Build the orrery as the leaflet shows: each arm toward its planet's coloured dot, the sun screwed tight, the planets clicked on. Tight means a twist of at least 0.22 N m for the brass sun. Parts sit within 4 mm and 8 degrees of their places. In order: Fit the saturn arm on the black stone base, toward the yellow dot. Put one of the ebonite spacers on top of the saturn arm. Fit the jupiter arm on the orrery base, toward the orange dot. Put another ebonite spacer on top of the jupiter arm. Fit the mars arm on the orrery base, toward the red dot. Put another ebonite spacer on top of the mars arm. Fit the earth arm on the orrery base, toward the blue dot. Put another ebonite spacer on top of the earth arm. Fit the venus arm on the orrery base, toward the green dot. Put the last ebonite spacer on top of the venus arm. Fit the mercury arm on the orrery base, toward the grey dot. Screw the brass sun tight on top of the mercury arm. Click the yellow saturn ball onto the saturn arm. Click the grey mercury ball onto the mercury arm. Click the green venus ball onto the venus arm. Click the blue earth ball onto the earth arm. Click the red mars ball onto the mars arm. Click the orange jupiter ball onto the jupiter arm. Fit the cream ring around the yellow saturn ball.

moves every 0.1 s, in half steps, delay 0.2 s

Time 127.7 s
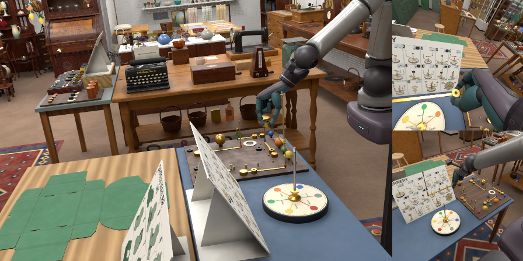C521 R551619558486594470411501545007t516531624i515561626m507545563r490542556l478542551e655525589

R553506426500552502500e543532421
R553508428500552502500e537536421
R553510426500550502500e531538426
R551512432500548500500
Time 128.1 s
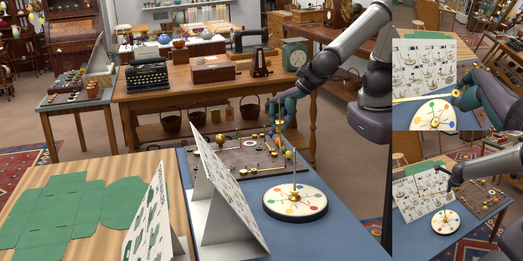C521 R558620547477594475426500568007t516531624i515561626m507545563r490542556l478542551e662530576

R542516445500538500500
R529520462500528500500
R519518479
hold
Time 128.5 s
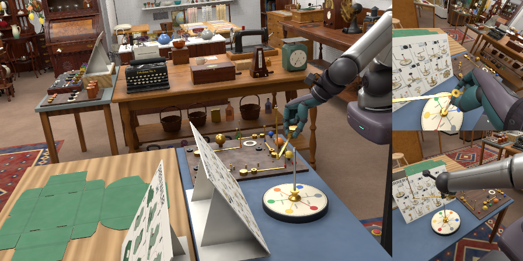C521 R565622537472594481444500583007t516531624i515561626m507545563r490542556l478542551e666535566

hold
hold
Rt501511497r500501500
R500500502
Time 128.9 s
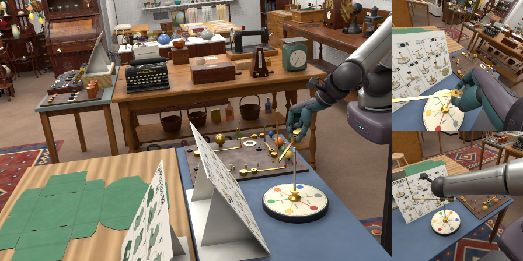C521 R566623536471594482446500584007t516531624i515561626m507545563r490542556l478542551e666537564

hold
hold
hold
hold
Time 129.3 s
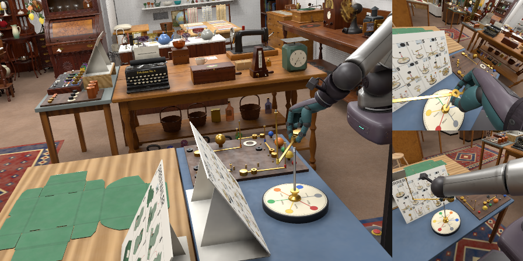C521 R566623536471594482446500584007t516531624i515561626m507545563r490543556l478542551e666537564

hold
hold
R500498504
hold
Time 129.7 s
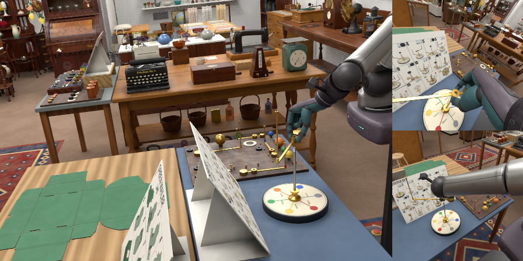C521 R566623536471594482446500584007t516531624i515561626m507545563r490543556l478542551e666537564

hold
R500508504500498500500
R502516502502494500500
R502522502502492500500
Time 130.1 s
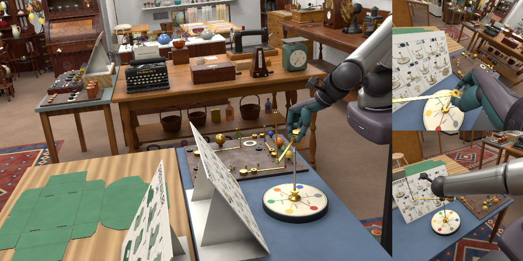C521 R565623536471594482446500584007t516531624i515561626m507545563r490543556l478542551e666537564

R502522502502492500500
R502522504
R502522504500496500500
R502530502
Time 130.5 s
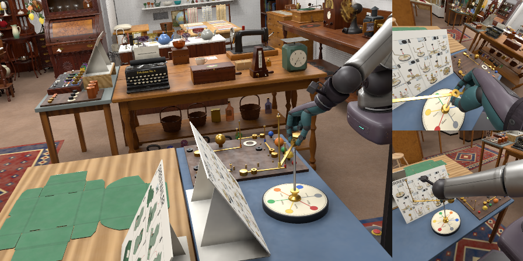C521 R565627536472594482443499582007t516531624i515561626m507545563r490543556l478542551e665538563

R502542502
R502570502
R502598504
R502618504
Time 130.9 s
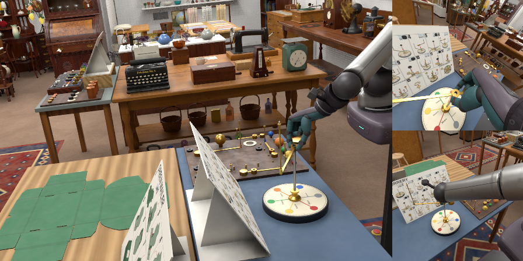C521 R565633536472594481442499581007t516531624i515561626m507545563r490543556l478542551e665540560

R502628504
R502628504
R502620504
R500598504
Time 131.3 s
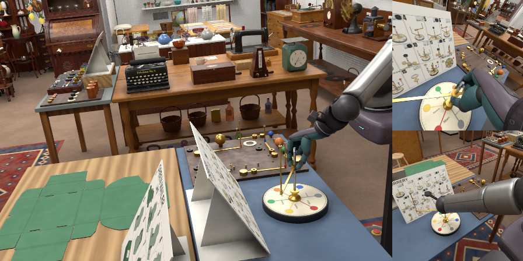C521 R566652536472594482442499581007t516531624i515561626m507545563r490543556l478542551e663550549

R502570502
R502540502
R502520502
hold
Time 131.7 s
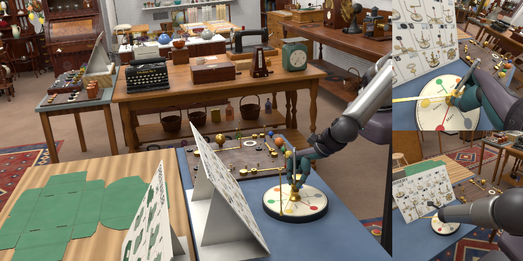C521 R566665536472594481442499581007t516530624i515561625m507545563r490543556l478542551e661558542

Rt500512496
hold
hold
Rt500506499i501494499
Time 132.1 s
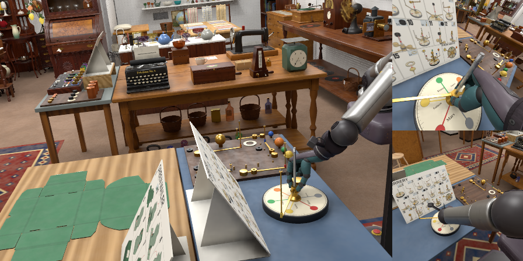C521 R566666536472594481442499581007t515531624i515561625m507545563r490543556l478542551e660559542

Rt501500500i500499500
Rt501498500i500502500
Rt501496500i500504499
Rt500490500i500511499m500500502r500499502l500499501
Ri500511500m500497504r500500504l501497503
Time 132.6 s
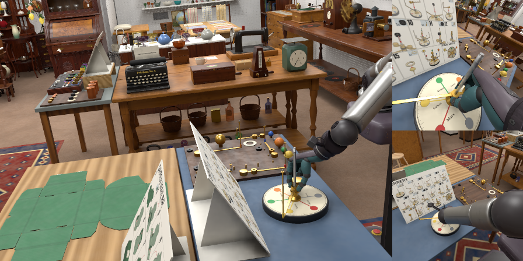C521 R566666536472594481442499581011t516528624i515563626m507545563r490543556l478542551e660559542

Rt500495500i500507500m499499509r500499504l500499504
Rt500499500m499499507r500497504l500499503
R500486502m500501506r500497504l500501504
R500460502m500501504r500499504l501499504
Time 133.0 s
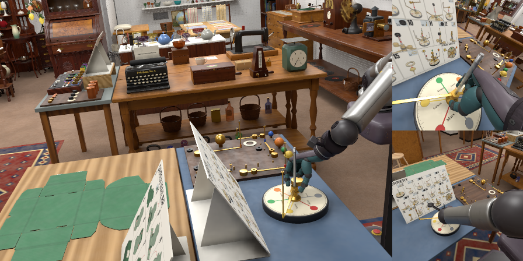C521 R566666536472594481442499581023t515520624i515573625m506543570r490542560l478540554e660559542

R500426502r500501503l501499504
R502396502r500500502
R502374502r500500502
R502362502
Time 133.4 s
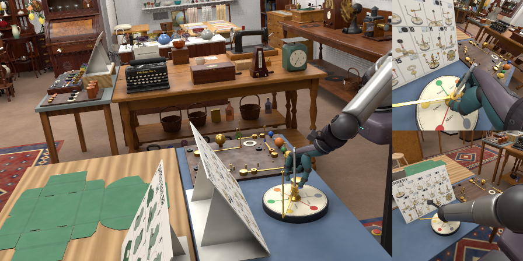C521 R566657536472594481442499581023t515520624i515573625m506544574r490541565l479539559e662553546

R498358504e516422583
R493358509500496500500
R475370522500490500500
R451392539500478500500
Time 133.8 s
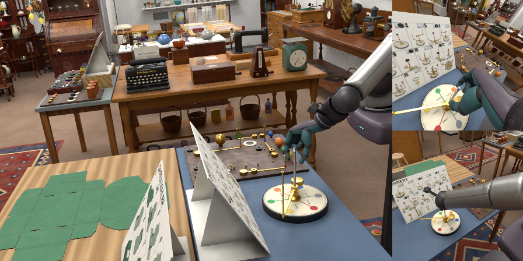C521 R565635536472594481442499581023t515520624i515573625m506544574r490540566l479539559e665541558

R426422559500468500500
R409448572500460500500
R397470581498454502500
R393484584498452502500
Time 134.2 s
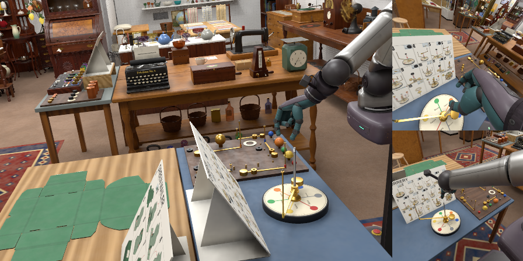C521 R556621543476594477431500572023t515520624i515573625m506544574r490540566l479539559e660532571

R392496586498450502500
R392504586498450500500
R391512584498452500500e399494569
R395518581498454502500e395502569
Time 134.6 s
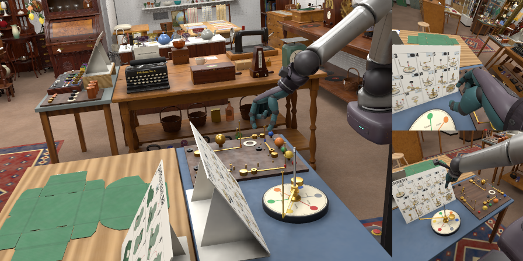C521 R539619555483594471414500551023t515520624i515573625m506544574r490540566l479539559e647529581

R399524579498454502500e393510574
R401532577498456502500e388518584
R401540579498456502500e382528594
R397550579498456502500e375542609
